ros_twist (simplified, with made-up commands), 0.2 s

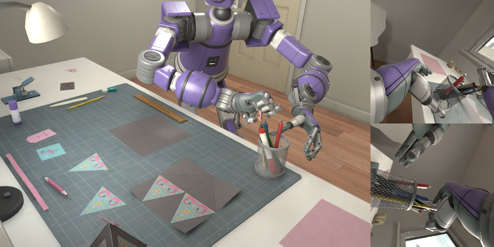R 753 -87 159, 91 -40 5, 33 82 46, 13, tips 17 27 107, 17 67 108, 6 43 74, -10 41 66. L 742 23 67, 40 -85 -34, -90 -43 1, 96, tips 15 12 123, 21 -102 125, 4 -106 126, -13 -107 121. Camera 1453 -457 559, -85 20 -48, 22 98 1

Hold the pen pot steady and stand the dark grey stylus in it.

right_twist: {linear: {x: 0.011, y: 0.003, z: -0.004}, angular: {x: 0.00, y: 0.00, z: 0.00}}
right_gripper: {position: 0.013}
right_thumb: {thumb_x: 0.000, thumb_y: 0.000, thumb_z: 0.000}
right_index: {index_x: 0.000, index_y: 0.000, index_z: 0.000}
right_middle: {middle_x: 0.000, middle_y: 0.000, middle_z: 0.000}
right_ring: {ring_x: 0.000, ring_y: 0.000, ring_z: 0.000}
left_twist: {linear: {x: 0.000, y: 0.000, z: 0.000}, angular: {x: 0.00, y: 0.00, z: 0.00}}
left_gripper: {position: 0.096}
left_thumb: {thumb_x: 0.000, thumb_y: 0.000, thumb_z: 0.000}
left_index: {index_x: 0.000, index_y: 0.000, index_z: 0.000}
left_middle: {middle_x: 0.000, middle_y: 0.000, middle_z: 0.000}
left_ring: {ring_x: 0.000, ring_y: 0.000, ring_z: 0.000}
